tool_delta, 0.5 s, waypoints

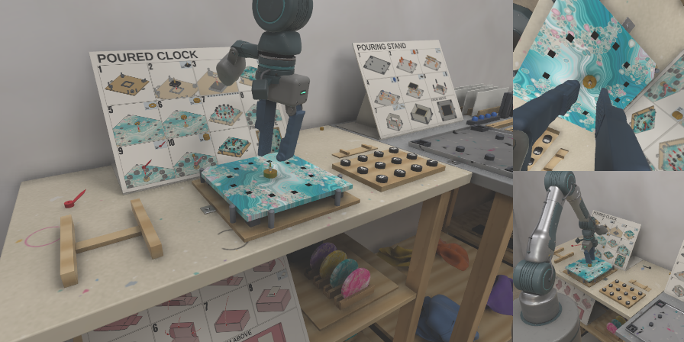R 18 206 587, -10 99 8, -77 -13 62, 32. Base. Camera 280, -1 39 92, 100 2 0

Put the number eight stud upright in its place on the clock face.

R403464497496510438500 B500500500
